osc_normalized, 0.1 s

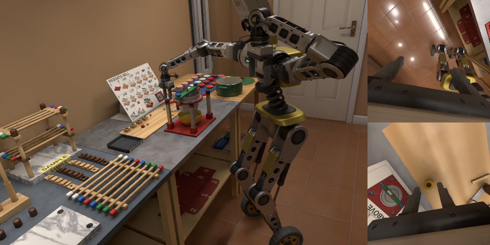R 418 -595 56, 0 0 -100, -47 88 0, 39. L 240 300 391, 0 0 -100, -8 -100 0, 110. Base. Camera 762 1197 709, -21 -88 -43, -95 28 -10

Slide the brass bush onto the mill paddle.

[-0.001, -0.001, -0.042, 0.000, 0.000, 0.000, 0.29, 0.000, 0.000, 0.000, 0.000, 0.000, 0.000, -1.00, 0.000, 0.000, 0.000]
